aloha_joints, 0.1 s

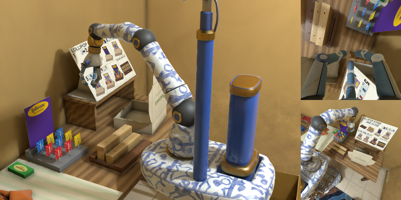R joints 20 38 2 62 12 81 -7, 624 -132 311, 5 22 -97, 97 -24 0, 26, tips 0 -21 146, 18 10 146, -18 10 147. Torso joints 559. Base. Camera -424 1270 1038, 42 -80 -43, -89 -46 0
[0.353, 0.661, 0.028, 1.079, 0.213, 1.413, -0.127, 0.18, 0.000, -0.021, 0.146, 0.018, 0.010, 0.146, -0.018, 0.010, 0.147, 0.559, 0.000, 0.000, 0.000]

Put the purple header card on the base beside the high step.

[0.351, 0.664, 0.028, 1.077, 0.213, 1.413, -0.125, 0.18, 0.000, -0.021, 0.146, 0.018, 0.011, 0.147, -0.018, 0.010, 0.146, 0.559, 0.015, 0.008, 0.019]
